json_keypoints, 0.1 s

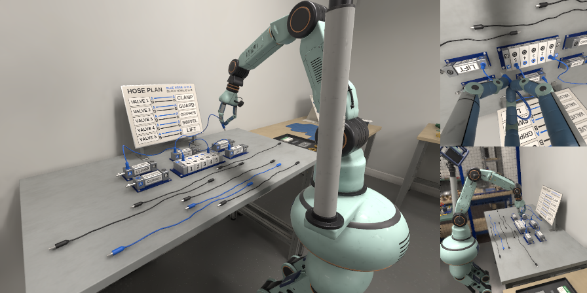R 502 28 1064, 16 22 -96, 60 75 27, 6, tips 0 -19 146, 7 -1 142, -7 -1 143. Base. Camera -249 714 1321, 69 -63 -36, -66 -75 3
{"arm": {"points": [482.9, 1.7, 1179.0, 494.1, 18.6, 1060.0, 509.6, 38.3, 1067.1], "thumb": [0.0, -18.9, 146.5], "index": [6.9, -1.4, 142.1], "middle": [-7.0, -1.4, 142.5]}, "base": [0.0, 0.0, 0.000]}

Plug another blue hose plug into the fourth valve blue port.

{"arm": {"points": [496.6, 29.7, 1163.3, 517.2, 64.1, 1049.4, 533.3, 82.8, 1061.3], "thumb": [0.0, -17.5, 146.3], "index": [-8.1, -4.1, 133.1], "middle": [7.6, -4.0, 134.3]}, "base": [-0.1, 0.1, 0.000]}
